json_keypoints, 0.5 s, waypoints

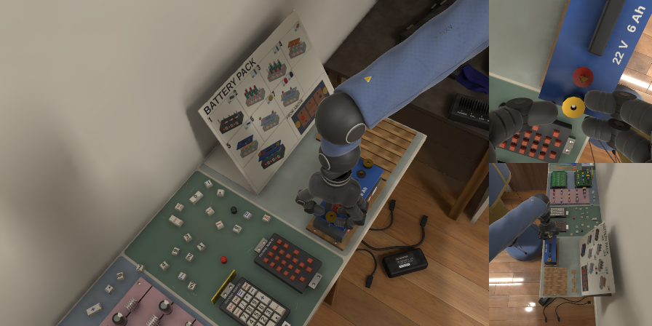R 575 -210 101, 0 0 -100, -85 -53 0, 25, tips 0 -24 159, 15 23 161, -15 23 160. Base. Camera 263 183 1092, 47 -28 -83, -62 -78 -9
{"arm": {"points": [574.7, -209.9, 220.7, 594.3, -197.8, 100.8, 556.1, -221.4, 100.6], "thumb": [0.0, -24.4, 158.6], "index": [15.2, 23.2, 160.7], "middle": [-15.2, 22.9, 160.3]}, "base": [0.0, 0.0, 0.000]}

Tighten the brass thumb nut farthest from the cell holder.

{"arm": {"points": [573.4, -211.2, 218.2, 593.2, -199.1, 98.4, 555.1, -222.5, 98.1], "thumb": [0.0, -24.2, 158.1], "index": [15.2, 23.7, 160.7], "middle": [-15.2, 22.7, 160.4]}, "base": [0.0, 0.1, 0.000]}
